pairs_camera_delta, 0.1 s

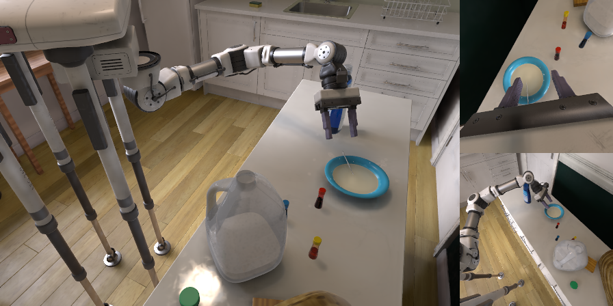R 303 -53 793, 10 99 -8, -99 9 -8, 60. Camera 623, -1 -77 -63

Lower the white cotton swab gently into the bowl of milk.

done
